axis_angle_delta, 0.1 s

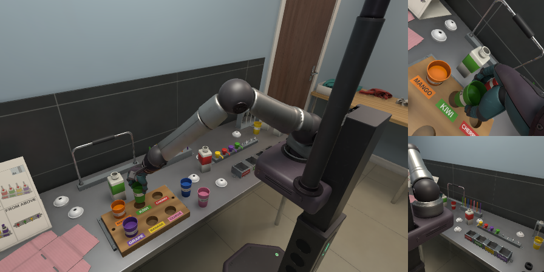R 452 498 124, -1 0 -100, 96 26 -1, 45, tips 16 15 124, 24 75 125, 6 75 125, -10 42 57, -22 41 52. Base. Camera -256 783 828, 64 -57 -52, -64 -77 5

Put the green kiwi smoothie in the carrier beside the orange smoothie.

position: -0.2 0.6 -0.9; rotation: 0.94 -0.24 0.24 0.2; gripper: 3.0; thumb: -0.1 0.8 -0.1; index: 0.0 -0.4 -0.1; middle: 0.0 -0.4 -0.1; ring: 0.0 -0.1 0.0; little: 0.0 0.0 0.0
base: 0.0 0.0 0.0
